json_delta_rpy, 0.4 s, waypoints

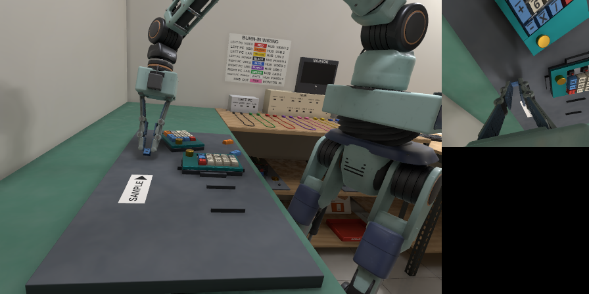R 568 -237 60, 21 25 -94, -88 47 -8, 16. Camera 748 374 253, -52 -80 -29, -85 52 10

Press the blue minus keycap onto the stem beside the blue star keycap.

{"arm": {"position": {"x": -4.0, "y": -1.8, "z": -1.5}, "rotation": {"roll": 14.7, "pitch": -5.7, "yaw": -4.9}, "grip": 0.00}}
